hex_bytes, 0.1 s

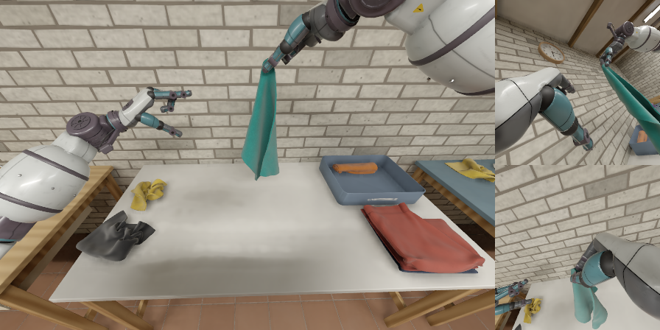R 61 77 517, -69 70 18, 26 0 96, 0, tips 24 48 155, 24 69 156, 9 55 81. L -215 221 558, 81 41 43, -36 91 -20, 83, tips 21 14 152, 22 -125 154, 8 -55 93. Base. Head 0 38. Camera 1502, 0 62 79, 100 0 0

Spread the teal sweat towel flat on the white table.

800800800800800800FFF8008008008008008008008008008008008008008008004D1800800800800800800800800800800800800800800
